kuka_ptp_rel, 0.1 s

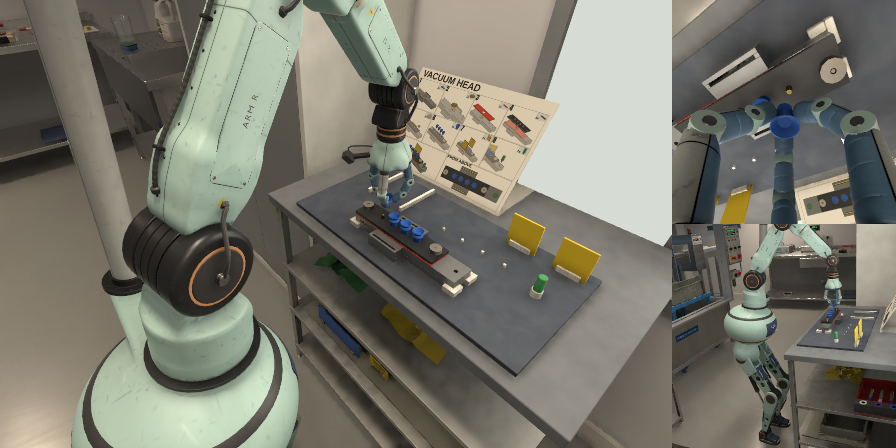R joints -13 20 110 -4 43 -15, 435 94 115, 1 -2 -100, 87 50 0, 19, tips 0 -16 145, 15 9 145, -15 9 145. Torso joints 282. Base. Camera -92 -391 597, 48 62 -62, 78 -62 -2

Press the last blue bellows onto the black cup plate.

PTP_REL {A1 -0.12, A2 0.84, A3 0.25, A4 -0.11, A5 -1.08, A6 0.25}
GRIP(4.0)
SET_index({index_x 0.4, index_y -0.4, index_z 1.0})
